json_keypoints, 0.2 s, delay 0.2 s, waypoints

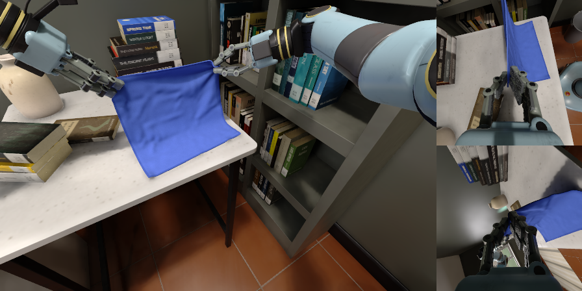R 636 150 924, 4 92 -39, -27 -37 -89, 3. L 471 335 922, 52 -40 -75, -77 -60 -21, 3. Head 15 42. Camera 156 22 1100, 72 19 -67, 26 -97 0
{"right": {"points": [630.5, 39.6, 970.9, 638.6, 154.0, 933.8, 632.5, 145.7, 913.7]}, "left": {"points": [408.4, 382.9, 1011.7, 462.6, 327.7, 919.2, 479.9, 341.4, 924.0]}, "head": [0.262, 0.732]}

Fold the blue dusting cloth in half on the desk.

{"right": {"points": [630.7, 49.7, 940.8, 648.0, 161.9, 900.8, 640.2, 155.2, 883.7]}, "left": {"points": [412.0, 388.0, 977.7, 471.2, 336.5, 886.3, 486.3, 348.6, 891.5]}}
